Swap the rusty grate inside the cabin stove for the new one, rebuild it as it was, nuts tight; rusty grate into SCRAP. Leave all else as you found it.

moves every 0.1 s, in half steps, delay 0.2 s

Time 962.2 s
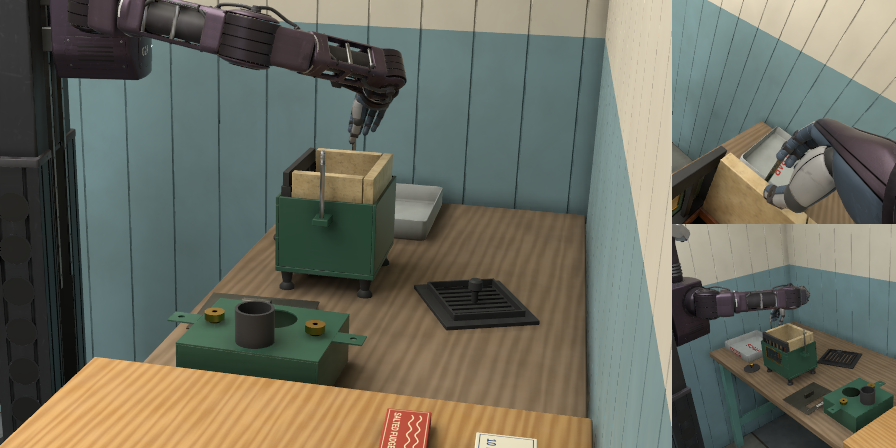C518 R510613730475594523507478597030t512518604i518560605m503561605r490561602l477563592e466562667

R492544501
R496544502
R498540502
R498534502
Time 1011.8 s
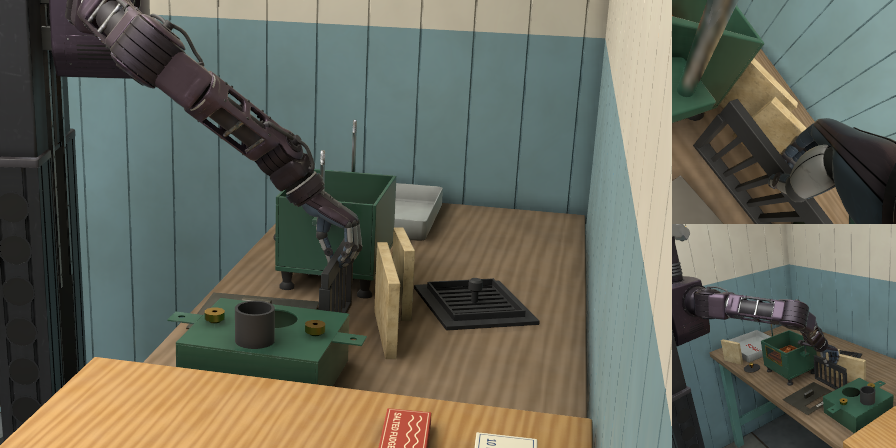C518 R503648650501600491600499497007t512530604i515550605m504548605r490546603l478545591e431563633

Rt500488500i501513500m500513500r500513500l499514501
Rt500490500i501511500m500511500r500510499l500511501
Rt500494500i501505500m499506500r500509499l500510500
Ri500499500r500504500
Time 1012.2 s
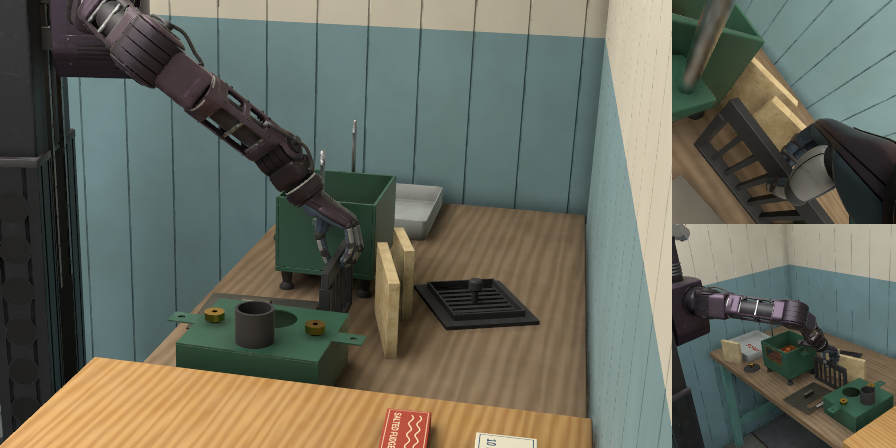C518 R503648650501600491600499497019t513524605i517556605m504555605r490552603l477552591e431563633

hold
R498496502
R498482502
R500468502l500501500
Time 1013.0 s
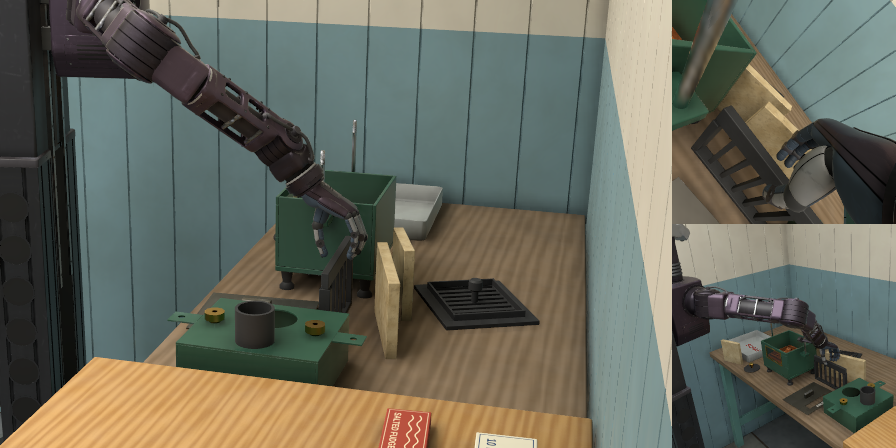C518 R503643650501600491600499497031t513518605i517561605m503561605r490561602l477563592e429560632

hold
R500498502
hold
Ri500502500
Rt499494501i501508502m500505501r500496498l500499500
Rt499484501i502518501m501514501r501481488l502487497
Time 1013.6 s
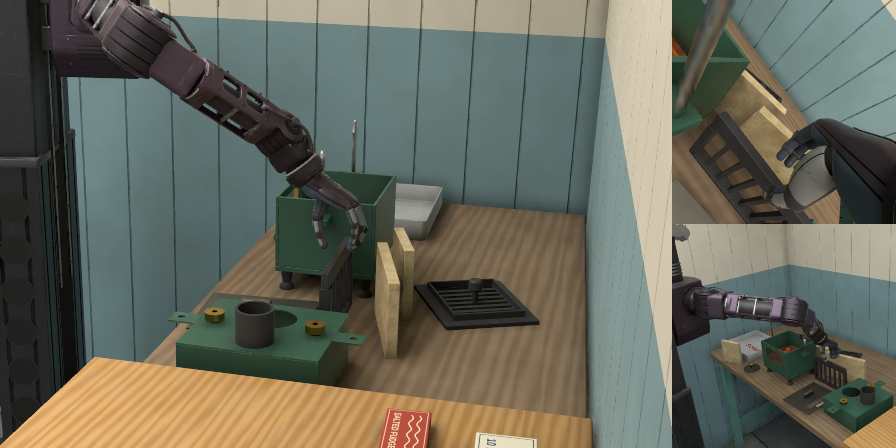C518 R503641650501600491600499497031t513518605i517561605m503561605r490561602l477563592e428559632

Rt500476500i502521500m502523501r502473470l505473483
Rt500478498i502519498m502523499r502479462l505472468
Ri501511497r501492468l504485465
Rr500499486l501496478
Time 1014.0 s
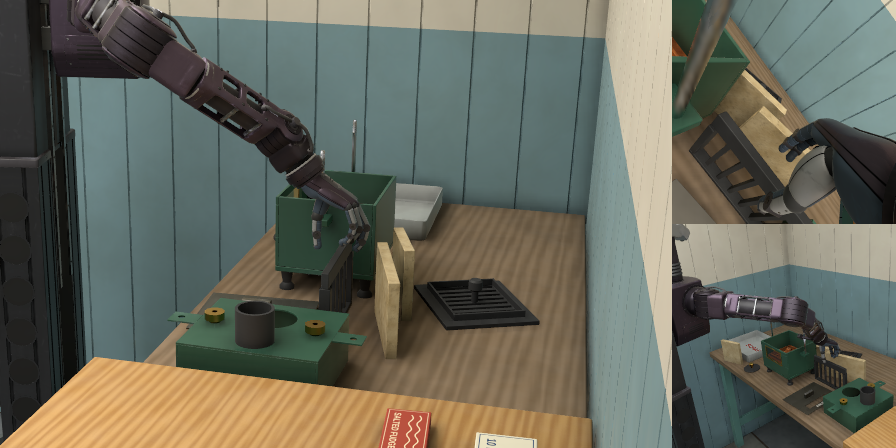C518 R503641650501600491600499497060t512503606i519578607m504574607r491541589l479548587e428559632

Rr500500496l500501490
Rr500500498
R500488502m500501500l500501498
R500468504l500500499
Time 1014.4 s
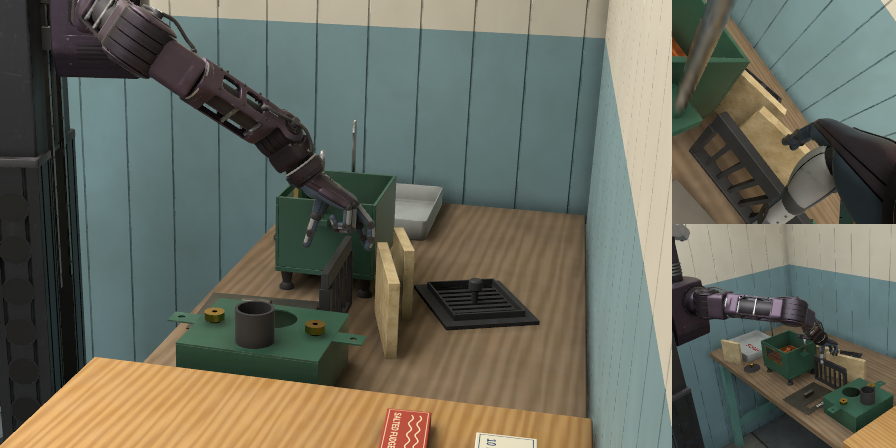C518 R503641650501600491600499497081t512490603i520586605m505589605r492533559l483532553e428559632

R497444510r500500499
R493422520500502502500
R487412535502502504500t500516501i500490500m500488500r500501499
R484416555502500504500
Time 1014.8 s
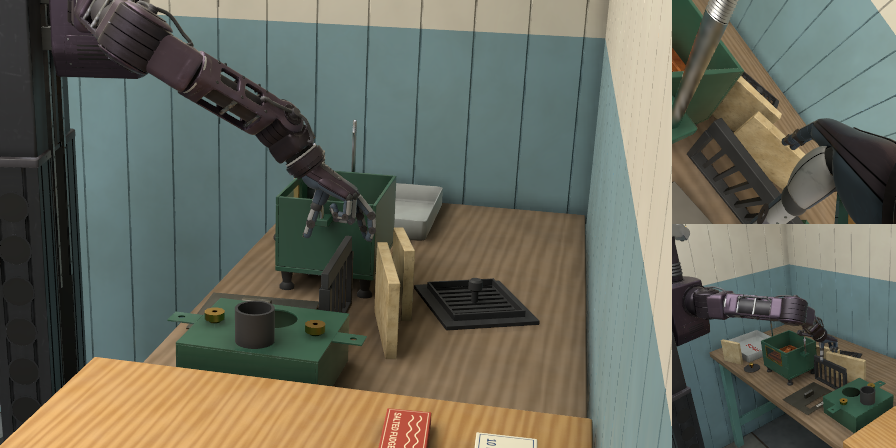C518 R503635650501600491600499497081t512490603i520585605m505590605r492533557l482533550e426557631

R479432573502500504500t500513500i500491499m500489499
R476446588502500506500t500511500i500492499m500489500e516480507
R479464599503500508500t500507500i500489500m500488500e535478515
R487482603503500508500t500507500i500495500m500490500
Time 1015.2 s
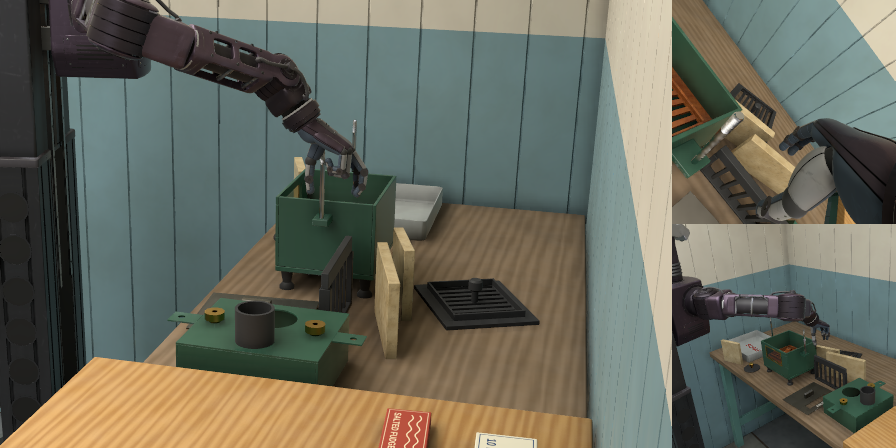C518 R500619660499600492600501496059t512505604i520575606m505578605r492534556l482533550e423552629

R497506604503498508500i500495500m500495500
R507526601504496506500t500504500i500498500
R515546595504496506500t501516497i499491499m500493498r500500498l500500498
R520556590504496504500t501507499i500496499m500495499r500500499l500500499
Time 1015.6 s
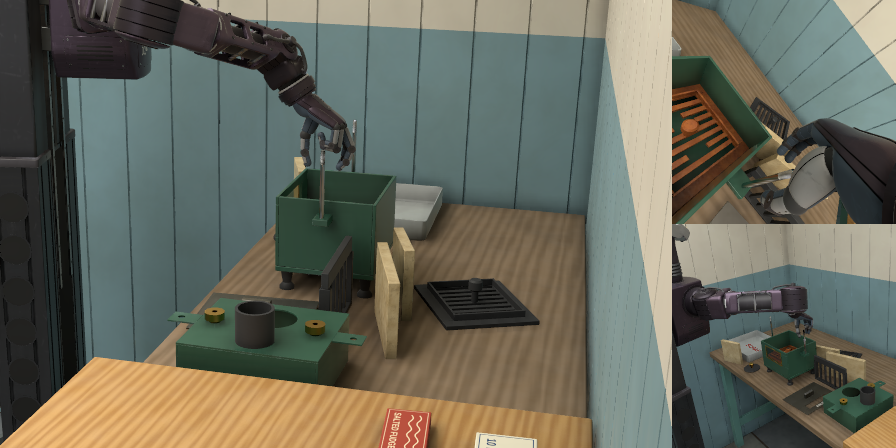C518 R497614680494600494600506496041t512513604i520567605m505566605r492534556l482533550e434549634

R522558584504494504500t500496500i500501500m500501500e572528561
R522556580504494504500r500500501l500500501e564528561
R517550567502496504500m500503501e552526556
R511540545502498502500
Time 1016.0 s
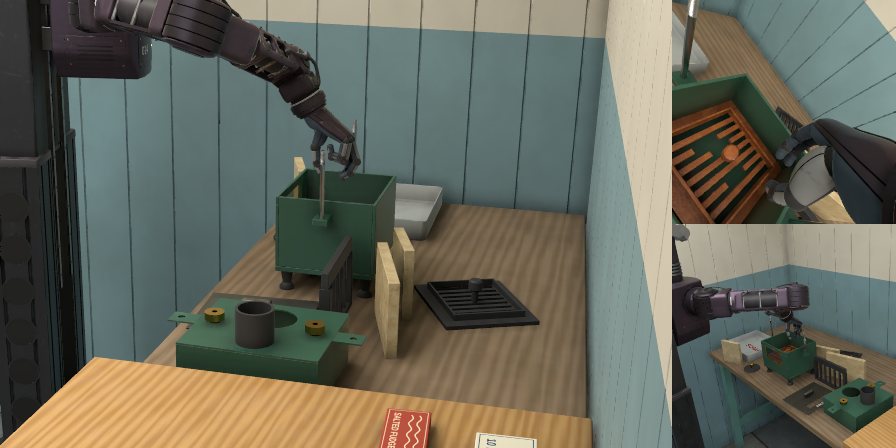C518 R500625698490599496599510500029t513521603i519562605m505562604r492534555l482533549e449554645

R504524524
R501512510
hold
hold
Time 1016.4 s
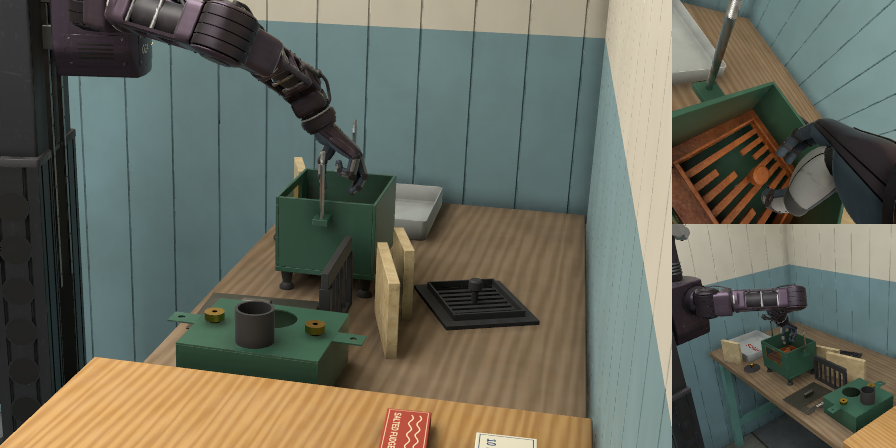C518 R503634708487599497599513502038t512514604i520564605m505565605r492534556l482533550e457559654

hold
hold
hold
R498500500
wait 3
R500518502
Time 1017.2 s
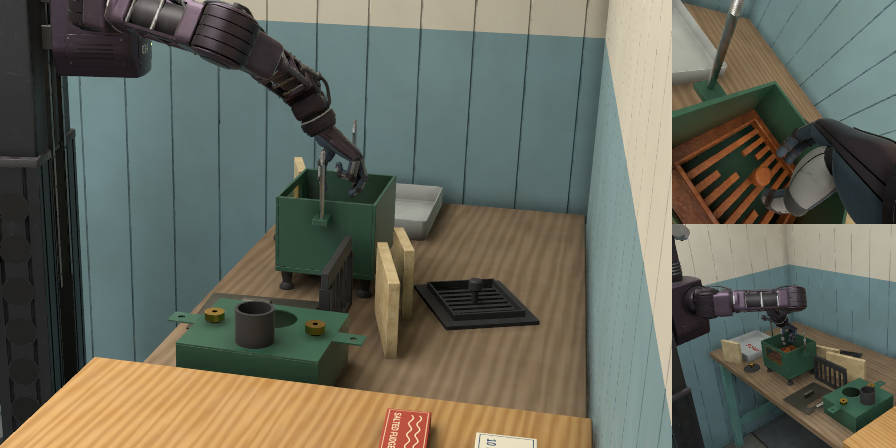C518 R503634708488599497599512502038t512514604i520564605m505565605r492534556l482533550e457559654

R500538502
R498548502
R498546502
R498544502
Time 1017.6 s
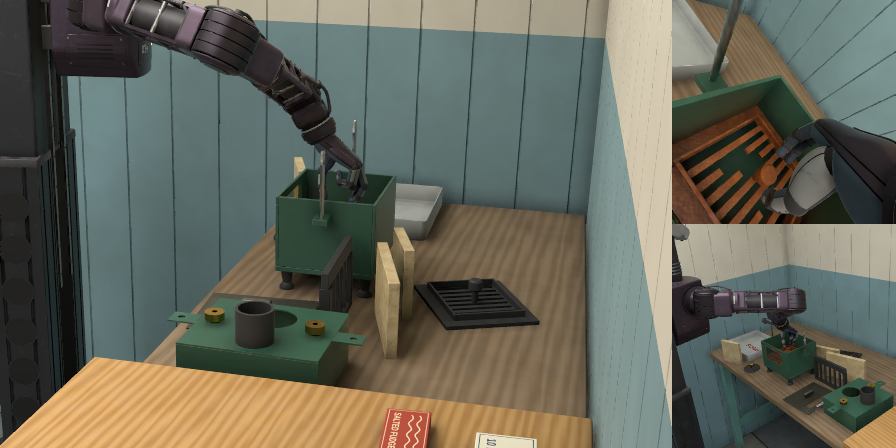C518 R503638708488599497599512502038t512514604i520564605m505565605r492534556l482533550e457562655

R498538502
R500522502
hold
R498500502
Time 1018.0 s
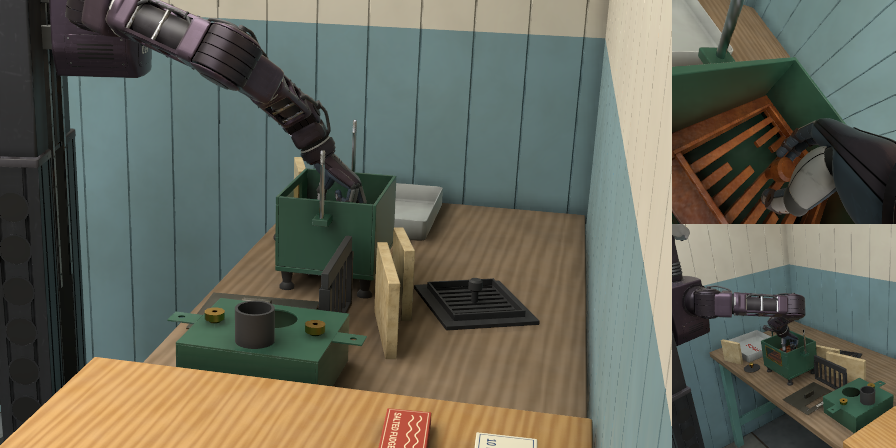C518 R503648708488599497599513502038t512514604i520564605m505565605r492534556l482533550e458568656

Rt500505500i500495500m500495500
hold
Ri500495500m500495500
Rt500504500i500495500m500495500
Ri500495500m500495500
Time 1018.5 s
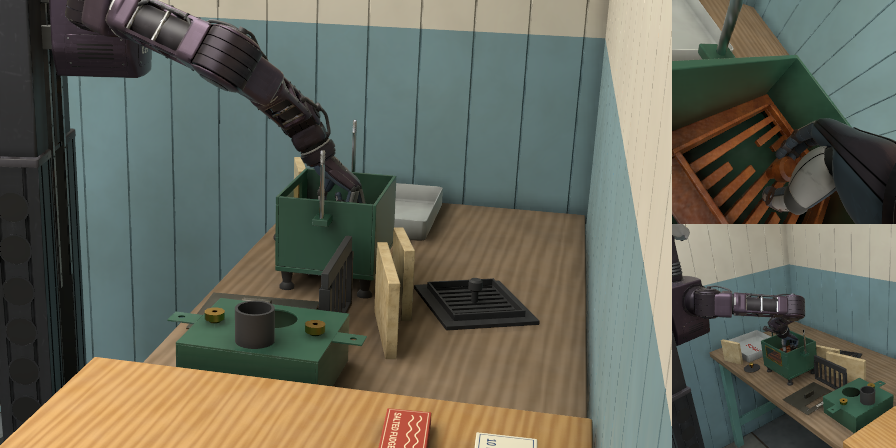C518 R503648708488599497599512502032t513517604i520561605m505561605r492534556l482533550e458568657

Rt500503500i500495500m500495500
Rt500503500i500495500m500495500
Rt500503500i500495500m500495500
Rt500504500i500495500m500495500
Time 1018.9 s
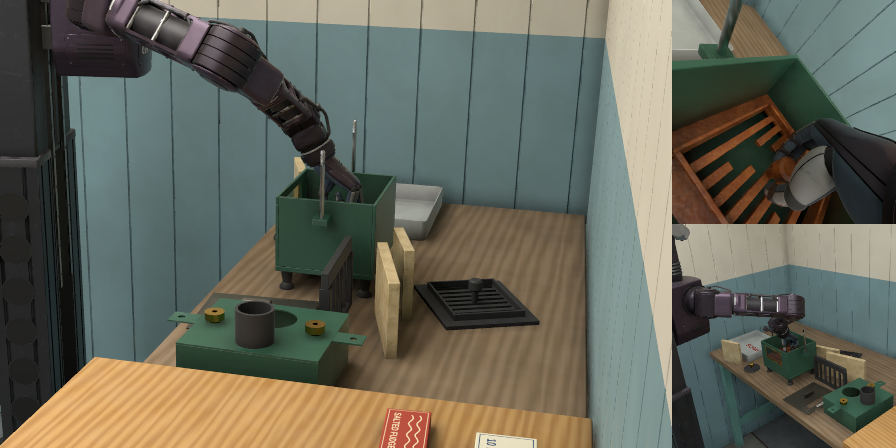C518 R503648708488599497599512502022t513521604i520555605m505555605r492534556l482533550e458568657

Rt500504500i500495500m500495500
Rt500499500i500500499m500494500
Ri500501499m500494499
Rt500504499i500496499m500498499
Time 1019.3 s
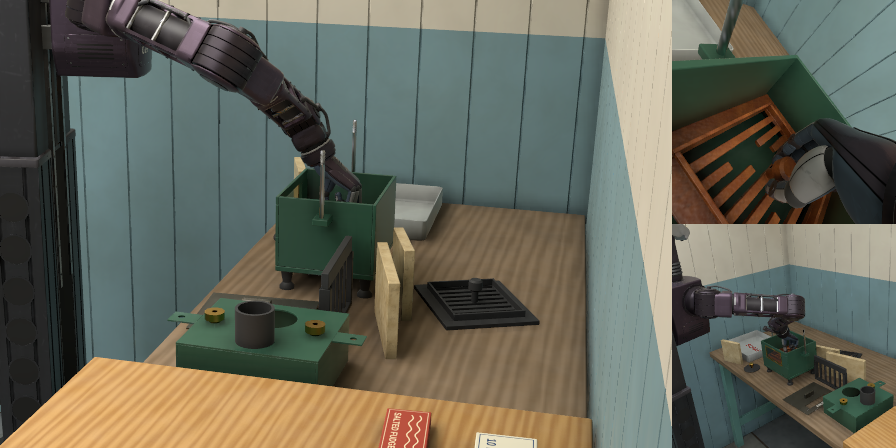C518 R503648708488599497599512502014t513524604i520551606m505549606r492534556l482533550e458568657

Rt501513497i499492498m500495497r500500498l500500498
Rt501518495i498490497m499493496l501500498
Rt501516495m499493496r500500497
Ri498491497l501500498
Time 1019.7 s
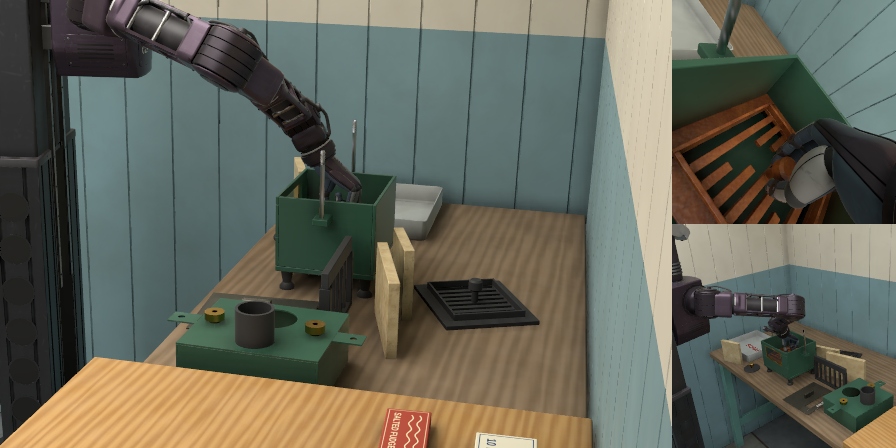C518 R503648708488599497599512502011t513524604i520550605m505546605r492534555l482533550e458568657

Rr500500498
R500496502t502514496r500500498l500500498
Rr500500498l500500498
hold
Rr500500498l500500498
hold
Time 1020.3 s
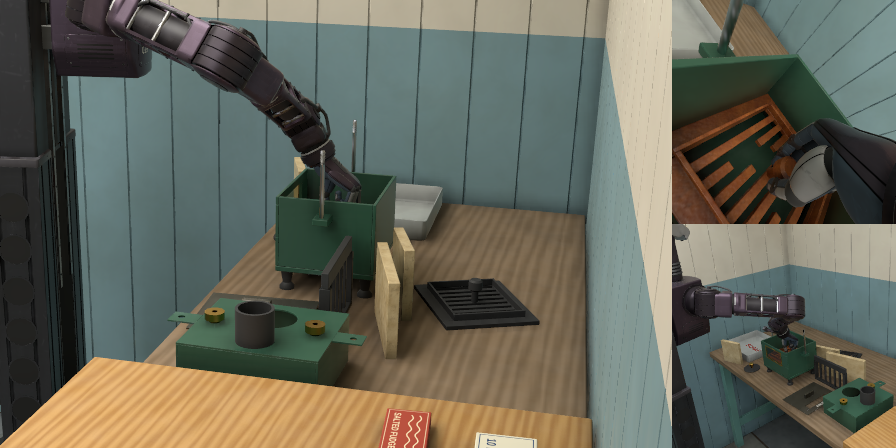C518 R503648708488599497599512502009t512526604i520549605m505545605r492534551l482533546e458568657

hold
Rm500495497r500501498l500501499
hold
R500494502
Re506488502
hold
Rt501517494i498490496r499501499l500501499
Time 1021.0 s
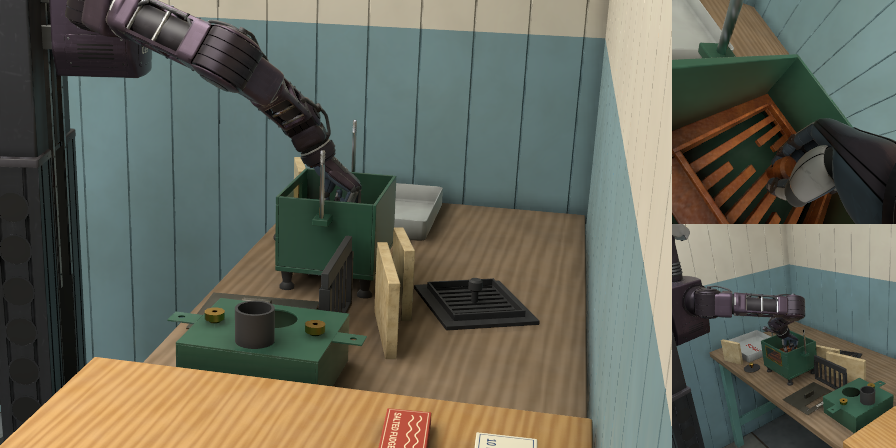C518 R503648708488599497599513502009t512525604i520549605m505545604r492534548l482534543e458568657

Rt502519493i498489496m500494497
Rt502521492i498487495m500493496
R500490504r500501500
R500482504
R500470504
R498458502
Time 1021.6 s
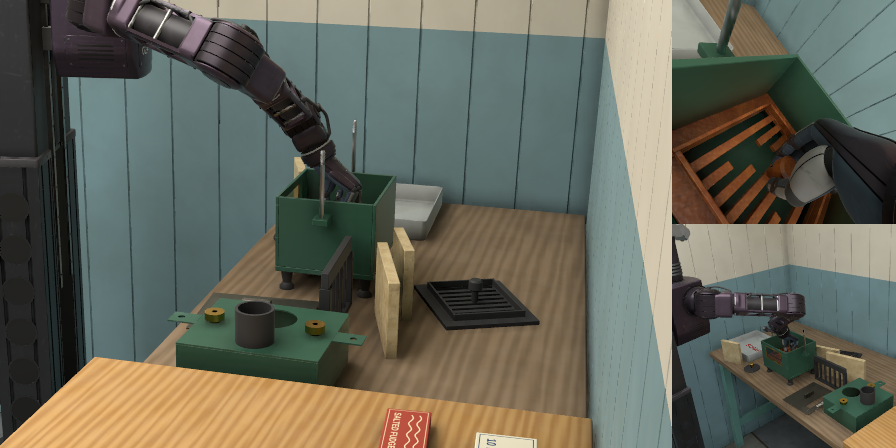C518 R503648708488599497599513502009t513526604i520549605m505546605r491535547l482535542e458567657

R498450502
R498434504
R500432502
R500434504
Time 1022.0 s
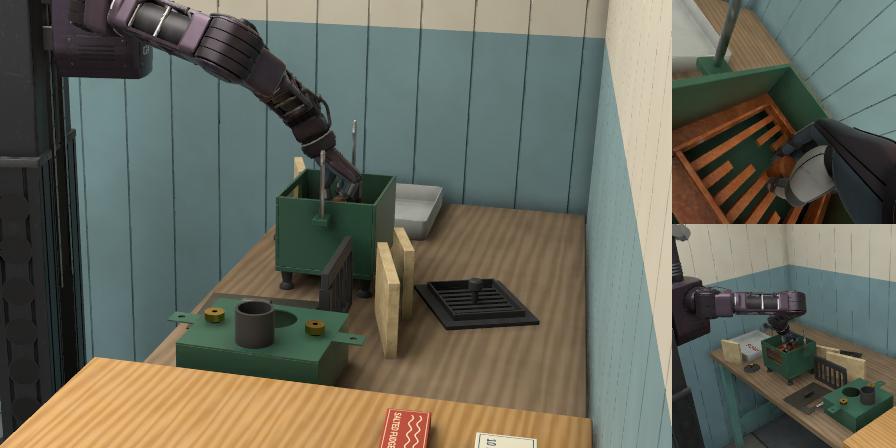C518 R503643708488599497599512502009t513526604i521549605m505546605r491536547l482535542e458564656

R500440502
R500440502
R498440502
R498438504e496464494
